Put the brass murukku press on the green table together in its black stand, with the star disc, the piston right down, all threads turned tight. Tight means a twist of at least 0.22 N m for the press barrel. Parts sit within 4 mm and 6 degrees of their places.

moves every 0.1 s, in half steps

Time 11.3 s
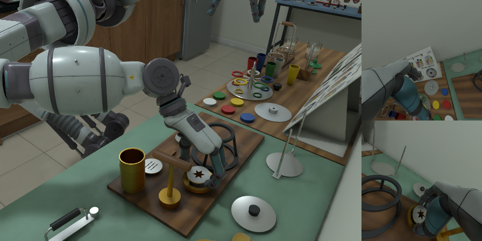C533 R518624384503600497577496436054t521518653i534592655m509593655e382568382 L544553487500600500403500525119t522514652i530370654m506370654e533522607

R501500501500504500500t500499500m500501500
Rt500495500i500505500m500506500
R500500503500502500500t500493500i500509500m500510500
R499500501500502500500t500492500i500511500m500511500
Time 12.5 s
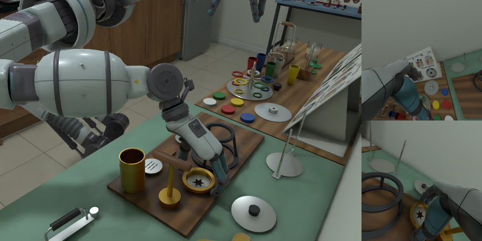C533 R518628384500600500575500434092t521501654i534614655m509614655e384567381 L544553487500600500403500525119t522514652i530370654m506370654e533522607

hold
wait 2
Rt500502500i500497500m500497500
Rt500504500i500496500m500496500
Ri500496500m500496500
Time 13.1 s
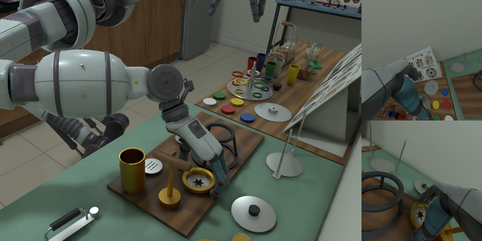C533 R518629384500600500575500434088t521503654i534612655m509612655e384567381 L544553487500600500403500525119t522514652i530370654m506370654e533522607

Rt500503500i500495500m500495500
Rt500503500i500495500m500495500
Rt500503500i500495500m500495500
Rt500503500i500495500m500495500
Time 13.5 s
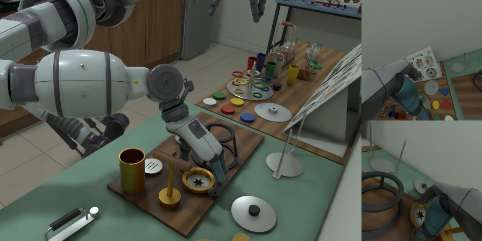C533 R518629384500600500575500434078t521507654i534606655m509606655e384567381 L544553487500600500403500525119t522514652i530370654m506370654e533522607

Rt500503500i500495500m500500499
Rt500501500i500499500m500499499
Rt500509500i499497500m500496499
Rt501516500i499494500m500492499
Rt501518500i499492500m500491499
Rt501518499i499490499m500490499
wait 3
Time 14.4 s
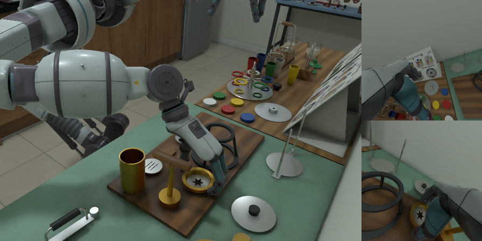C533 R518629384500600500575500434074t521509653i534603654m509604654e384567381 L544553487500600500403500525119t522514652i530370654m506370654e533522607

R500484500
R501466501
R504436507500498500500
R508412517
